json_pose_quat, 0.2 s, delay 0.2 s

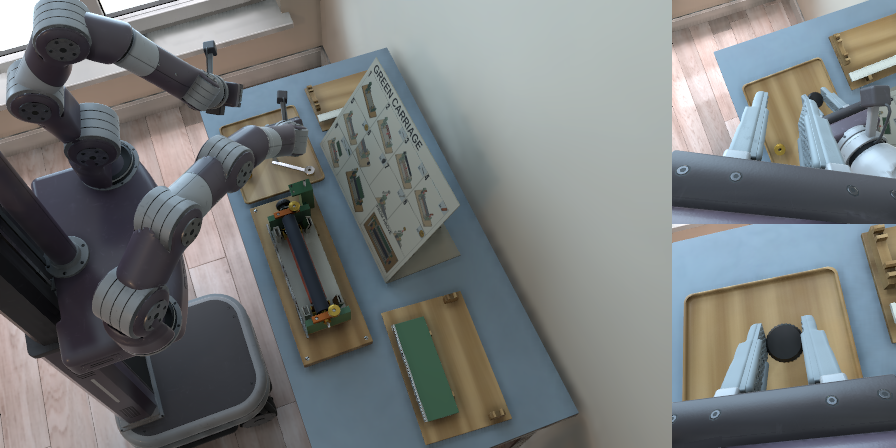R 451 288 62, 0 71 -71, 100 0 0, 33. L 354 273 257, 29 53 -79, 86 -51 -2, 31. Base. Camera 266 -747 1474, 14 45 -88, 94 -34 -2
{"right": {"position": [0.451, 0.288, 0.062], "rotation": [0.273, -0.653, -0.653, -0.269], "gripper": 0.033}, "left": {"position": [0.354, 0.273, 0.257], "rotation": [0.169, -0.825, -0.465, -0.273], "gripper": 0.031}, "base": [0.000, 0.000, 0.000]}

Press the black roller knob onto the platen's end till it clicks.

{"right": {"position": [0.451, 0.289, 0.148], "rotation": [0.273, -0.653, -0.654, -0.267], "gripper": 0.000}}
